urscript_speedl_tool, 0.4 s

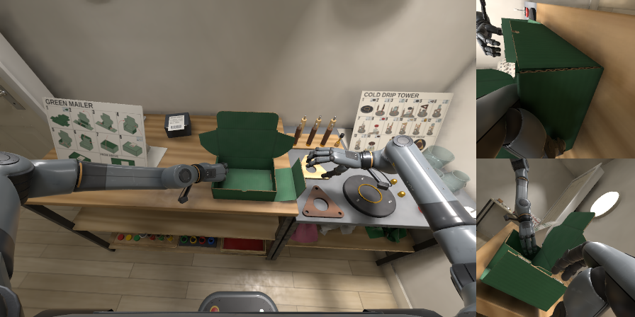R 298 532 414, -55 82 16, -78 -57 25, 68, tips 17 6 124, 27 90 125, 6 92 125, -16 90 121. L -87 600 455, -3 67 74, -100 -5 0, 5, tips 15 -37 122, 24 -58 124, 6 -58 124, -14 -58 122. Base. Head 0 49. Camera 1434, 0 75 66, 100 0 0

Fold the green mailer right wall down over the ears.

speedl(in_tool([0.001, -0.026, 0.036, -0.03, -0.03, 0.01]), a=5) # right
rq_move(104) # right
set_thumb([0.000, 0.016, 0.000]) # right
set_index([0.001, -0.010, 0.001]) # right
set_middle([0.000, -0.016, 0.000]) # right
set_ring([0.001, -0.011, 0.000]) # right
speedl(in_tool([0.000, 0.000, 0.000, 0.00, 0.00, 0.00]), a=5) # left
rq_move(255) # left
set_thumb([0.000, 0.000, 0.000]) # left
set_index([0.000, 0.000, 0.000]) # left
set_middle([0.000, 0.000, 0.000]) # left
set_ring([0.000, 0.000, 0.000]) # left
set_base([0.000, 0.000, 0.000])
set_head([0.00, 0.00])
